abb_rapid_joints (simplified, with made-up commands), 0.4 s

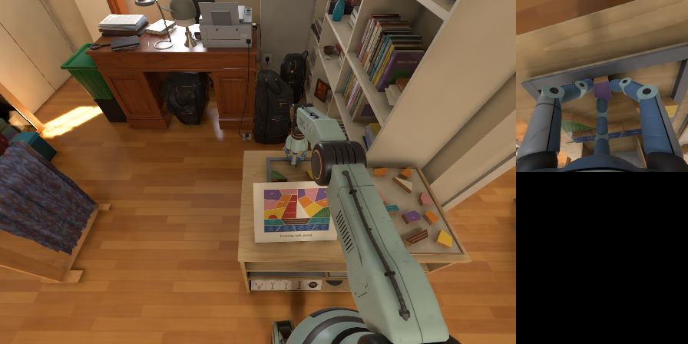R joints -3 79 31 -1 67 137, 682 39 38, -4 -1 -100, -69 -72 4, 26, tips 0 -22 146, 17 11 145, -18 10 146. Torso joints 314. Base. Camera 43 209 798, 60 -1 -80, -1 -100 0
MoveAbsJ [-3.3,79.4,31.2,-0.8,67.2,137.4], v10, fine, tool0;
g_MoveTo 25.5;
Set_thumb [0.0,-21.6,145.7];
Set_index [17.4,10.6,145.4];
Set_middle [-17.5,10.3,145.5];
Set_torso [313.8];
Set_base [0.0,0.0,0.0];

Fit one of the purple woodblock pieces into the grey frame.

g_MoveTo 47.6;
Set_thumb [0.0,-32.0,146.7];
Set_index [27.0,16.0,145.5];
Set_middle [-28.1,16.0,146.6];
Set_base [0.0,-0.2,0.0];
